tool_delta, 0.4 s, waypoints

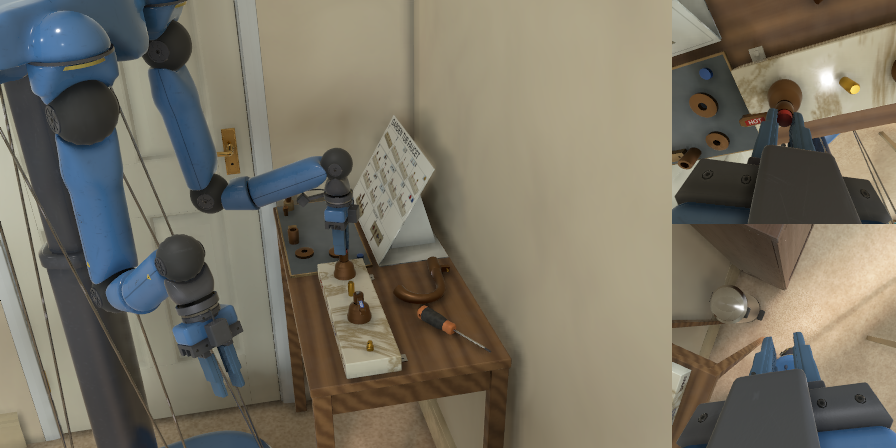R -220 777 930, 26 93 -27, -73 0 -69, 24. L -35 890 1562, 0 100 0, -27 0 -96, 18. Base. Camera 1009, -3 47 88, 100 6 0

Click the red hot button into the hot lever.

R501499501500500500500 L500500511500500500482 B500500500
